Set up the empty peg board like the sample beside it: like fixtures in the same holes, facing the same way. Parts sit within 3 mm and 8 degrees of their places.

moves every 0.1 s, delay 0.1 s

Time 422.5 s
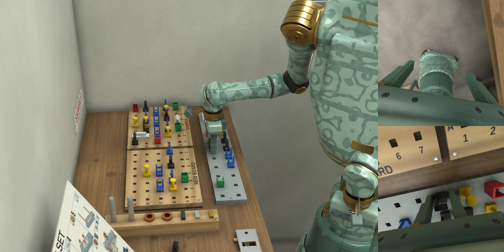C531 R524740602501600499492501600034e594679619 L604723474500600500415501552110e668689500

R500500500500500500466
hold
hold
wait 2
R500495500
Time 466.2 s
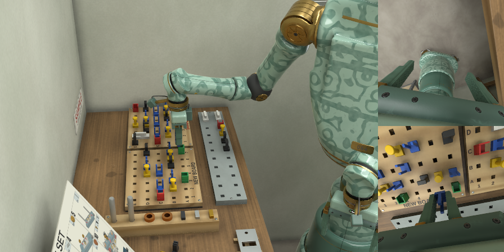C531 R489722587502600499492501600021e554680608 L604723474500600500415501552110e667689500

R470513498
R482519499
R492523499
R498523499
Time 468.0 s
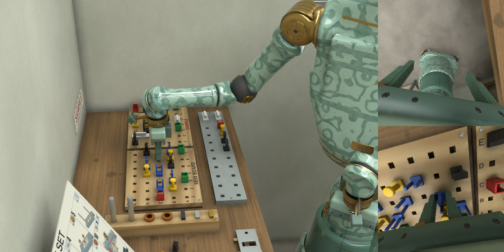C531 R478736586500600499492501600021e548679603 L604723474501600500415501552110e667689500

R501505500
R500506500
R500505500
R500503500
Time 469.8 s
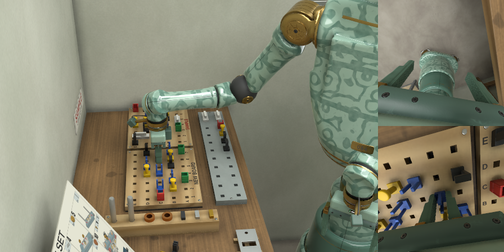C531 R478739585501600499492501600027e548679603 L604723474501600500415501552110e667689500

R500496500
R500488500
R500479500
R500470500
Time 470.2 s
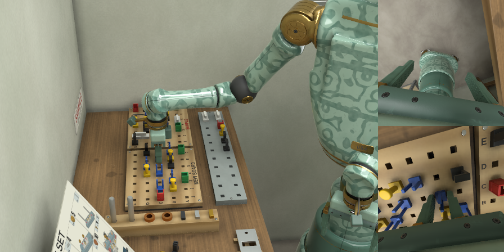C531 R477736585501600499492501600027e548679603 L604723474501600500415501552110e667689500

R502469502500500500507
R507477507
R514487514
R524495523
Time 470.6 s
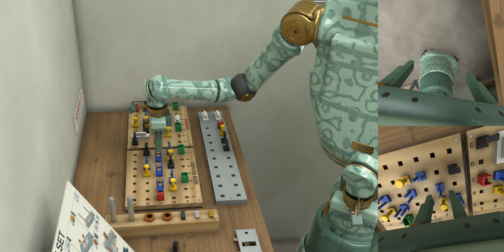C531 R479725587500600499492501600034e550679607 L604723474501600500415501552110e667689500

R533498532
R540500539e541504522
R543500542e544502520
R545500544e547499520
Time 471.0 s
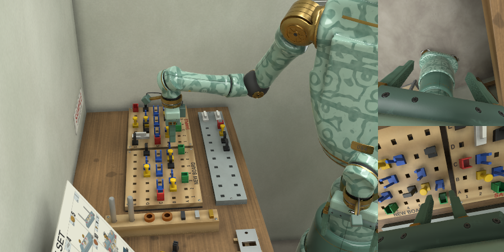C531 R493724601500600499492501600034e566680616 L604723474501600500415501552110e667689500

R544500544e546496518
R545500544e546494515
R544500543e544492511
R544500544e543491508
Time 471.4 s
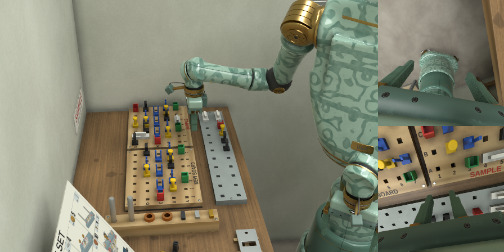C531 R512724620500600499492501600034e586678622 L604723474501600500415501552110e667689500

R542501541e538491505
R539503538e534492502
R530506530e524495499
R521509521
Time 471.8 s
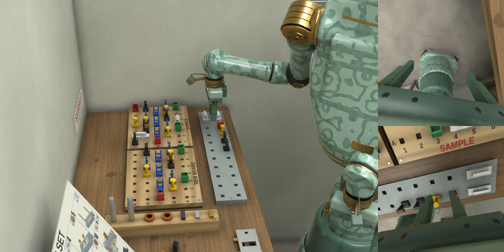C531 R529725637500600498492502600034e600675623 L604723474501600500415501552110e667689500

R511514511
R505521504
R501525500
R500524500
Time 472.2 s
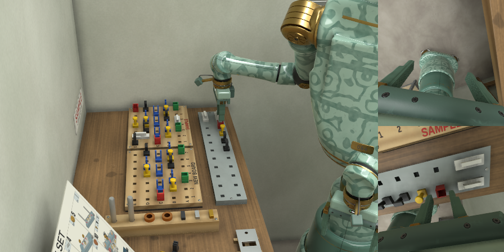C531 R533732641500600498492502600034e602676620 L604723474500600500415501552110e667689500

R500519500
R500512500
R500507500
hold
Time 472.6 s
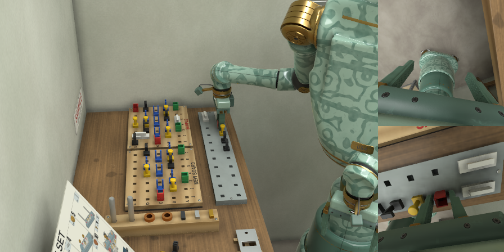C531 R533740641500600499492501600034e601678619 L604723474500600500415501552110e667689500

hold
hold
R500499500500500500466
hold
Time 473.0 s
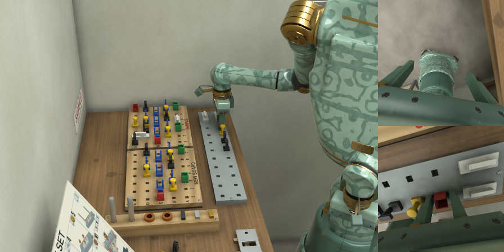C531 R533740641500600499492501600033e601678618 L604723474500600500415501552110e667689500

hold
hold
R500497500
R500492500e500500499
R500484500
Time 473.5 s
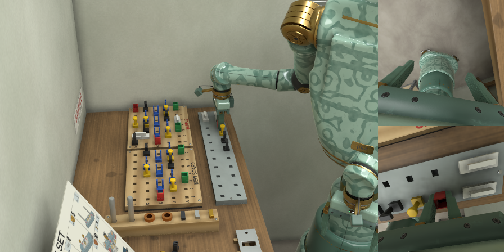C531 R533739641500600499492501600022e601678618 L604723474500600500415501552110e667689500

R501475500
R499470499500498499500
R494470497500494499500
R487475493500486500500e491493514
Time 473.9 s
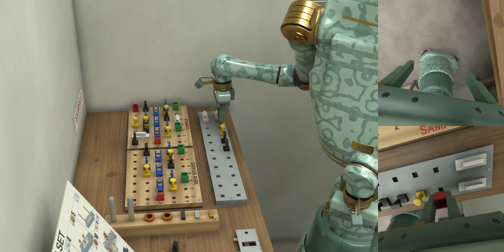C531 R532729640501600499490501600022e602674623 L604723474500600500415501552110e668689500

R478481487500475500500e483496512
R470489481499465500500e474498510
R464495478499457500500e467500508
R461499476500454500500e463501504
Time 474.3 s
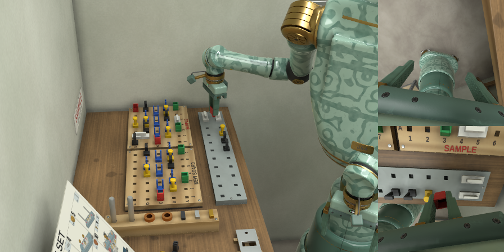C531 R522722634501600499452501588022e592673627 L604723474500600500415501552110e667689500

R460500475500452500500e461501502
R459499475500452501500e460500499
R460500476500453501500e461500497
R460499476500453501500e460498495
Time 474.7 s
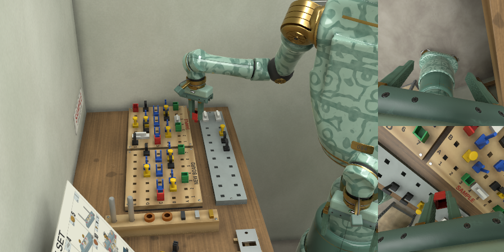C531 R505722624501600499407501537022e575673627 L604723474500600500415501552110e668689500

R460499475500452500500e459497493
R460499475499452500500e459496491
R460500475499452501500e460495489
R460499475499452501500e460493487
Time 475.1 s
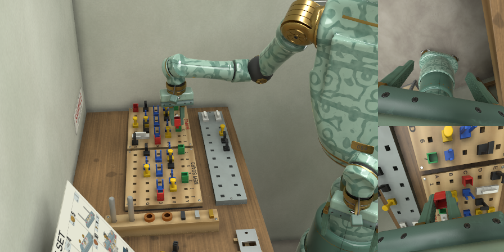C531 R488722614502600499405501469022e557671624 L604723474501600499415501552110e668689500

R460499475500452501500e460490485
R460499475500452501500e460489482
R459499475499452501500e460487479
R462501477499454501500
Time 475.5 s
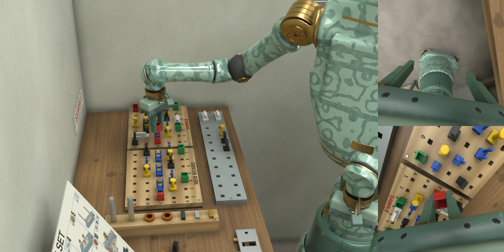C531 R471722603501600499448500415022e540666616 L604723474500600500415501552110e668689500

R466504479500459501500
R473508483500467501500
R482514488500477501500
R490520493499487501500
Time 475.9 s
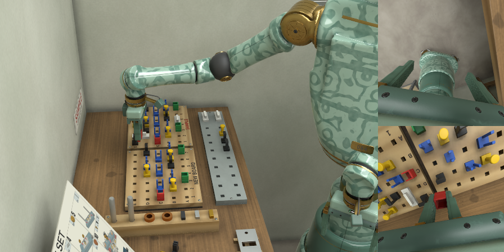C531 R458724595501600499500499400022e528661607 L604723474501600499415501552110e668689500

R496524496
R500521499
R501515500500500500500
R501507500
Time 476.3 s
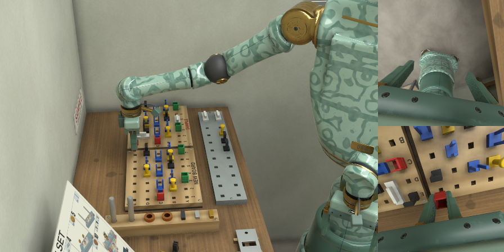C531 R457733594501600499507499400022e526662603 L604723474501600500415501552110e668689500

hold
hold
R500500500
hold
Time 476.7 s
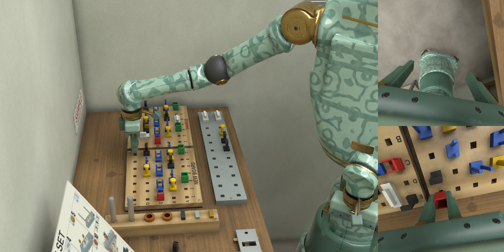C531 R457734594501600499508499400022e526662602 L604723474501600500415501552110e667689500

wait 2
R501501500
R501502500
R501503500
R501503500
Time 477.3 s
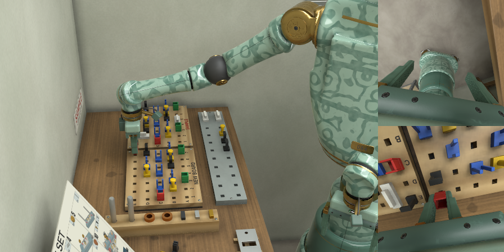C531 R457735594501600499507499400022e526662602 L604723474501600500415501552110e667689500

R501503500
R501504500
R501506500
R501508500
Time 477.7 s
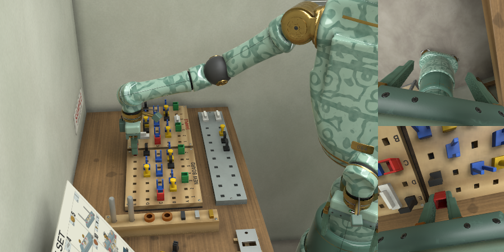C531 R457736594500600499507499400022e526663602 L604723474500600500415501552110e668689500

R501507500
R501504500
R501503500
R500503500
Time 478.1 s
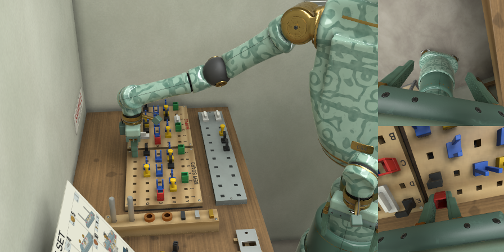C531 R457739594500600499508499400022e526663600 L604723474501600500415501552110e667689500

hold
hold
hold
R500500500
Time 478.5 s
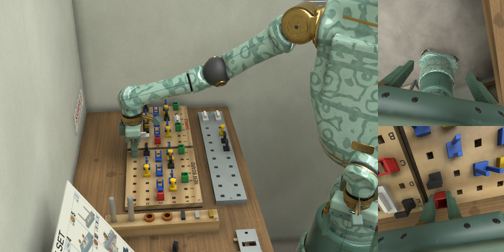C531 R457739594501600499507499400022e525662600 L604723474500600500415501552110e668689500

hold
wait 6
R500500500500500500510
R500500500500500500505
hold
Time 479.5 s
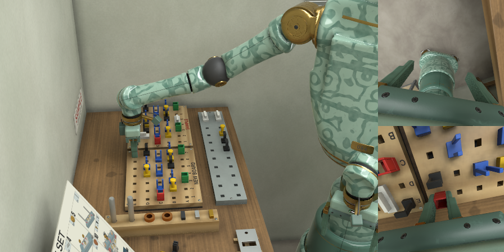C531 R457739594501600499508499400032e525662600 L604723474500600500415501552110e667689500

hold
R501497500
R501491500
R501484500
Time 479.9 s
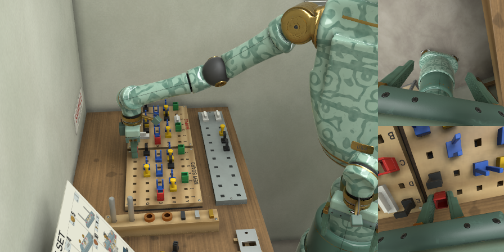C531 R457738594501600499508499400027e526662601 L604723474501600500415501552110e667689500

R500473500
R501467500500500500507
R507473501500503500500
R515484502500508500500
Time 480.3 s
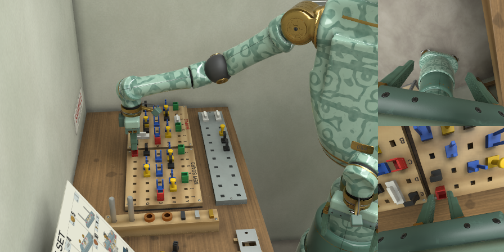C531 R457727594500600499507499400034e528662607 L604723474501600500415501552110e667689500

R529493503500516500500
R542497504500524499500
R555500507500531499500
R561500508500534499500e553518526
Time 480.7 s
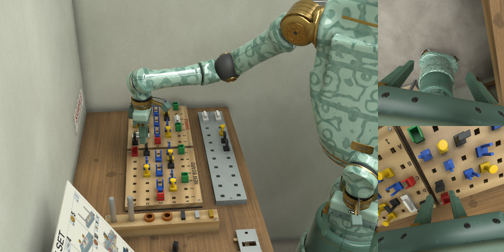C531 R470724595500600499480499402034e543667618 L604723474501600500415501552110e667689500

R563500508500536499500e556516522
R563501507500536499500
R564501507500536499500
R564501507499536499500e560504512
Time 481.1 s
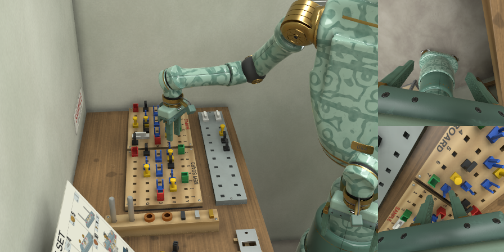C531 R496724599500600500435500424034e567672627 L604723474501600500415501552110e667689500

R565501507499537499500e563503506
R564501507500536499500e564500501
R559503506500533499500e561498496
R550505505500528499500e553498491
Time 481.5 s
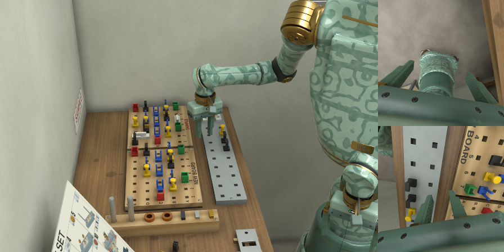C531 R522724602500600500406500466034e593673628 L604723474501600500415501552110e668689500

R536509503500520499500
R522512502500512499500
R510519501499506499500
R504525500
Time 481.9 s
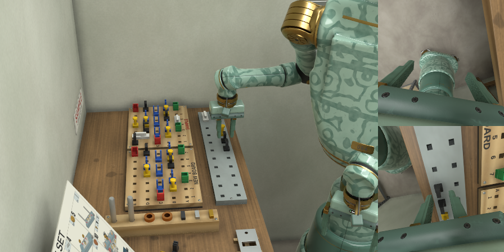C531 R536728603500600500400500492034e605673623 L604723474500600500415501552110e668689500

R501525500
R500521500e502507489
R500515500
R501510500
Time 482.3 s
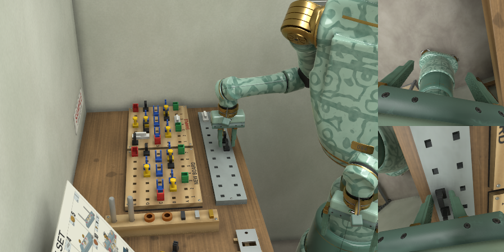C531 R536738603501600499400501492034e606676619 L604723474500600500415501552110e668689500

hold
hold
hold
hold
R500500500500500500466
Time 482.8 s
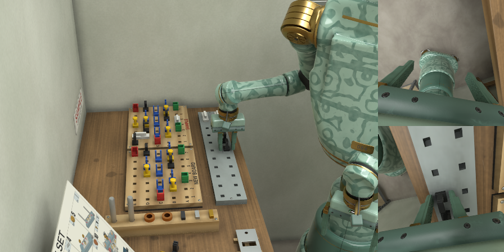C531 R536740603501600499400501492034e606676619 L604723474500600500415501552110e668689500

hold
hold
hold
R500499500
R500493500
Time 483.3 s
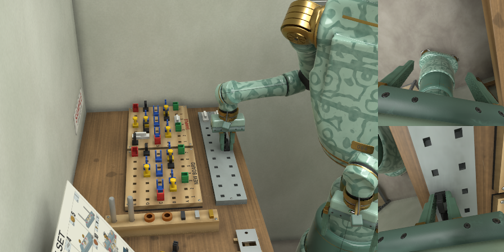C531 R536740603501600499400501492021e606676619 L604723474500600500415501552110e668689500

R500486500
R500478500
R499472500501501500500
R495470497500504500500
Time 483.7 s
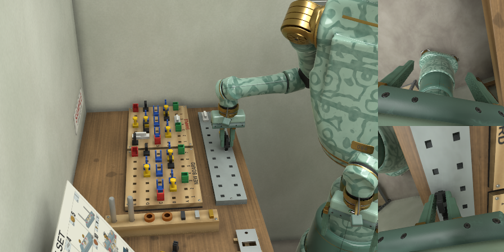C531 R536733603501600499400501492021e606674622 L604723474501600500415501552110e668689500

R488473491500508500500e482501507
R476479483500516500500e467509502
R465486475500524500500e453513498
R455493467500530500500e442515492
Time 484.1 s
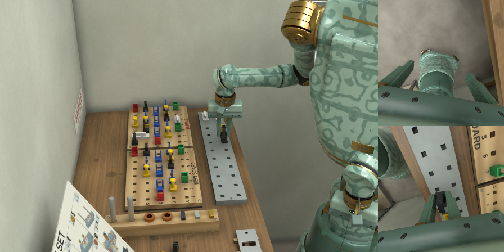C531 R529723598500600499400500509021e593676624 L604723474500600499415501552110e667689500

R450498463500534500500e438514484
R448500462500536500500e438512476
R448499462500536500500e441509471
R448499461500536501500e445506466
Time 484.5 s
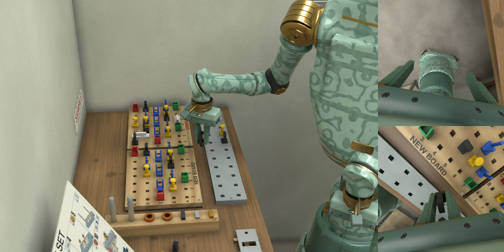C531 R508722583502600500416502555021e567681615 L604723474500600500415501552110e668689500

R447499461500537501500e448502461
R447500461499537501500e452499456
R448500462499536501500e456495454
R454503465500533501500
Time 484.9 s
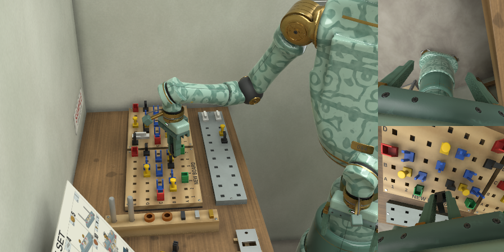C531 R486722567502600499455502589021e546680597 L604723474500600499415501552110e668689500

R460506469500528501500
R472512478500520502500
R483517486500513502500
R493523493
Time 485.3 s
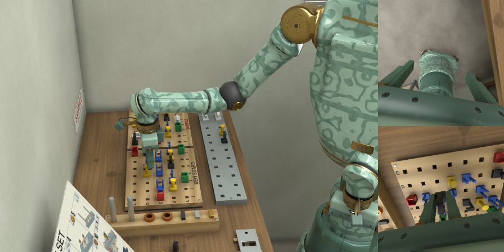C531 R471725556502600500489500599021e536676585 L604723474501600500415501552110e668689500

R498524498
R501519500499500500500
R502511500
R501505499
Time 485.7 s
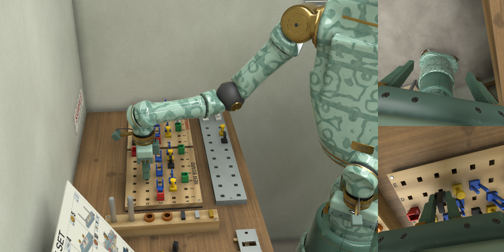C531 R470733555502600499492501600021e536676584 L604723474501600500415501552110e668689500

hold
hold
hold
R501500500
R501501501
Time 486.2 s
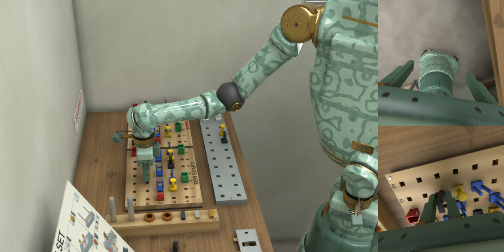C531 R470734554502600499492501600021e536676584 L604723474501600500415501552110e668689500

R501502501499500500500
R501503501
R501503500
R501503500
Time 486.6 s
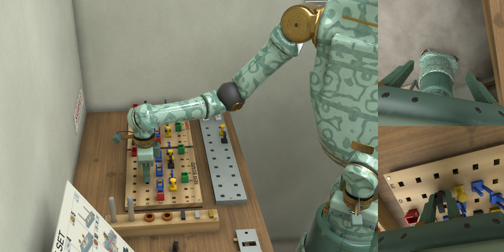C531 R470735555502600499492502600021e536677585 L604723474501600500415501552110e668689500

R501503500
R501505500
R501507500500500500500
R501508500
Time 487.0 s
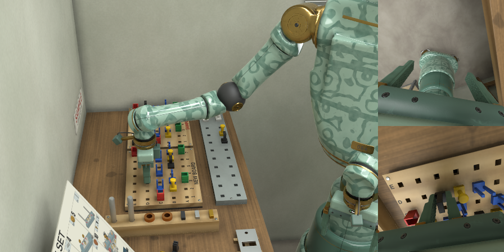C531 R470737555501600498492502600021e536677584 L604723474501600500415501552110e668689500

R500505500
R500503500
R500502500
hold
